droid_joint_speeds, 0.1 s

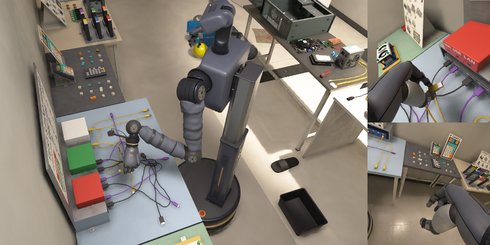R joints -16 50 40 121 84 -90 -12, 367 -398 295, -9 18 -98, 90 43 0, 16, tips 15 25 125, 15 69 126, 7 43 74, -10 40 66, -22 39 60. L joints -16 12 31 127 -22 -113 96, 244 517 146, 18 14 -97, 63 -78 0, 1, tips 15 -35 125, 16 -58 127, 7 -45 63, -10 -43 56, -22 -42 51. Torso joints 821. Base. Camera -358 1142 1423, 30 -60 -74, -87 -49 5

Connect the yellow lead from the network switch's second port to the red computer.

[-0.01, 0.00, 0.01, 0.01, 0.00, 0.00, 0.00, 0.84, 0.000, 0.000, 0.000, 0.000, 0.000, 0.000, 0.000, 0.000, 0.000, 0.000, 0.000, 0.000, 0.000, 0.000, 0.000, 0.23, 0.02, 0.05, -0.24, -0.08, -0.11, 0.12, 1.00, 0.000, 0.000, 0.000, 0.000, 0.000, 0.000, 0.000, 0.000, 0.000, 0.000, 0.000, 0.000, 0.000, 0.000, 0.000, 0.000, 0.000, 0.000, 0.00]
